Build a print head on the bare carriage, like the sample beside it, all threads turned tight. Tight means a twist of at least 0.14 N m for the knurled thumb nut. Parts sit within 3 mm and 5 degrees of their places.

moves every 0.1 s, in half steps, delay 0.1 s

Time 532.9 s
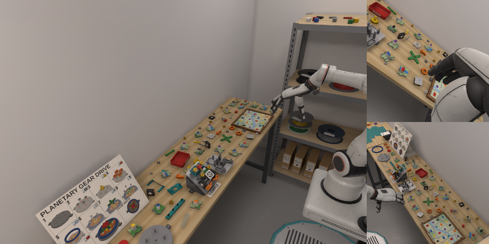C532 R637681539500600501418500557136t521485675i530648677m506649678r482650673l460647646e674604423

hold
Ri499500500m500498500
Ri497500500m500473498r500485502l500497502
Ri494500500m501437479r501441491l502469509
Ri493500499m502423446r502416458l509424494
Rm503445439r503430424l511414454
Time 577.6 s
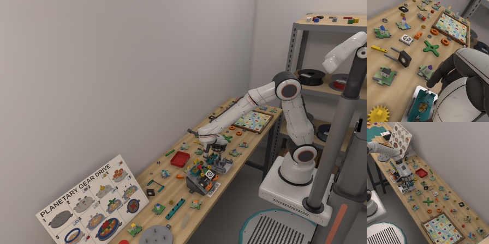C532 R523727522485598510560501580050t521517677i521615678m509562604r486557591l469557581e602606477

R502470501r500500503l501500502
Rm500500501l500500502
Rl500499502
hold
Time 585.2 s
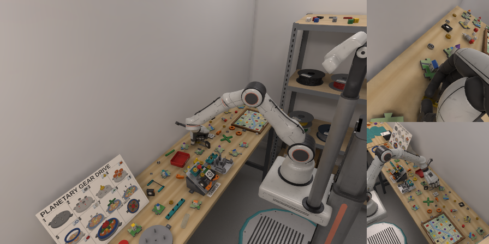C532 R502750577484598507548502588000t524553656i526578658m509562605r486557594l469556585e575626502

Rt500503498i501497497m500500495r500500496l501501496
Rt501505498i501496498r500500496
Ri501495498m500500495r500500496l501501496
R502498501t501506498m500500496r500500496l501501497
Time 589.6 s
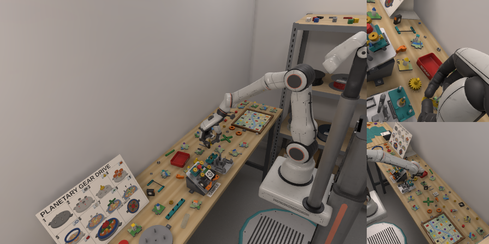C532 R526721530504599483401502484000t524552655i526578657m509564589r486562579l469560572e615604490

R517520466497436497500
R514528467495436496500
R512536473495440496500
R509544482497452497500
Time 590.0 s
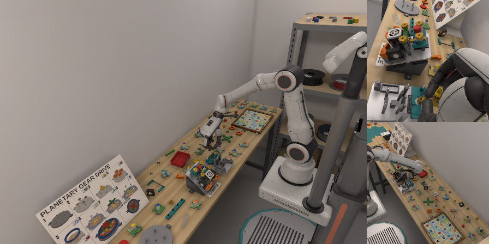C532 R529726523512598487420502440000t524552655i526578657m509564589r486562579l469560572e606608497

R506542489498466499500
R505524493498482499500
hold
hold
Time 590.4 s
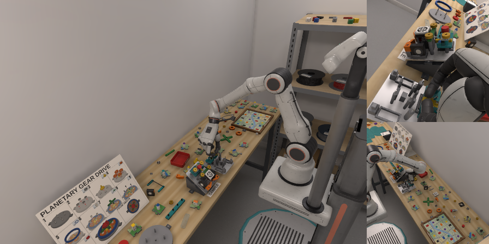C532 R530733521515598489435502424000t524552655i526578657m509564589r486562579l469560572e600611501

hold
R504512501499508497500
R505522504498512495500
R503516503499508497500
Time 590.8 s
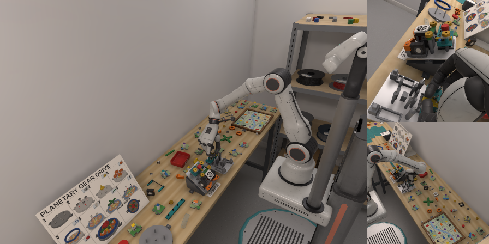C532 R530736522517598487432503427000t524552655i526578657m509564589r486562579l469560572e600612502

R502502501
hold
hold
hold
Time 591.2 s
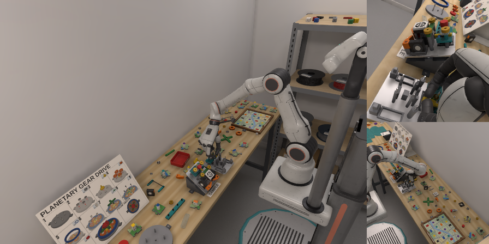C532 R530736522517598487431503428000t524552655i526578657m509564589r486562579l469560572e600612502

R502498501502502501500
R501498498501504503500
R501500498501502503500
R503502499
R503504499
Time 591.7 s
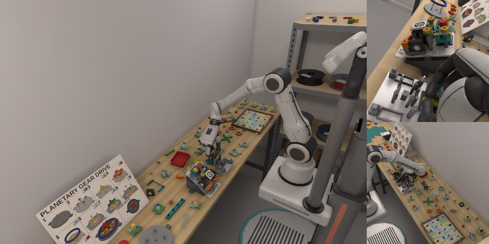C532 R530737522516598488430503429000t524552655i526578657m509564589r486562579l469560572e600611502

R503504499
R502504501
R502504501
Rt502506498
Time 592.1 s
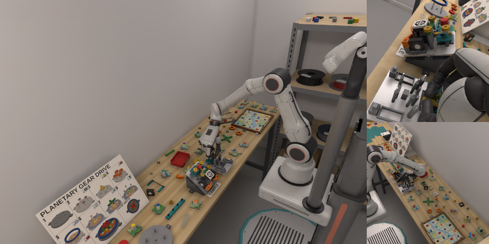C532 R530738522516598488430503429000t524552655i526578657m509564589r486562579l469560572e600612502

R503500499
hold
hold
Rt501504498i501496498
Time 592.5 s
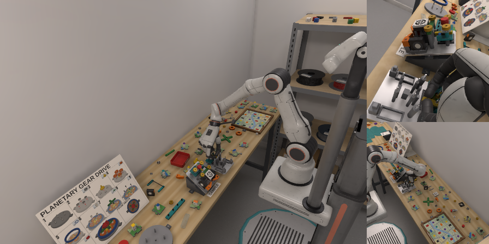C532 R530738522516598488430503429000t524553655i526578657m509564589r486562579l469560572e600612502

Rt500501499i500499499
Rt500499500i500501500
Rt500498500i500502500
Ri500502500
